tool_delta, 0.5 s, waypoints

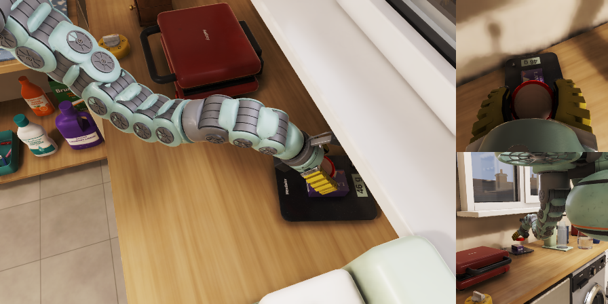R 222 558 325, 72 70 3, 3 1 -100, 62. Camera 667, 3 84 54, 100 -3 0

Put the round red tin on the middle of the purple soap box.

R499498555500500500478
